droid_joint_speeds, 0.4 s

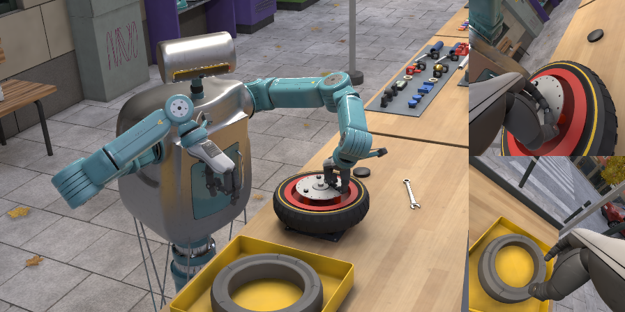R joints 122 64 -72 127 86 -97 61, 447 -260 271, 0 0 -100, 100 -1 0, 32, tips 16 15 124, 15 79 126, 6 44 74. L joints 114 13 -107 67 127 -114 -145, 486 132 115, -1 0 -100, 94 -33 -1, 2, tips 18 -34 106, 18 -58 108, 7 -44 63. Torso joints 224. Base. Camera 1420 -1164 1020, -64 63 -44, 72 69 -8

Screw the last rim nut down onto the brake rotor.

[0.00, 0.01, 0.00, 0.00, 0.00, 0.00, 0.00, 0.67, 0.000, 0.000, 0.000, 0.000, 0.000, 0.000, 0.000, 0.000, 0.000, 0.00, 0.01, 0.00, 0.03, -0.01, 0.01, 0.00, 0.99, 0.001, 0.003, 0.001, 0.000, -0.001, -0.001, 0.000, -0.002, -0.002, 0.000, 0.000, 0.000, 0.000]
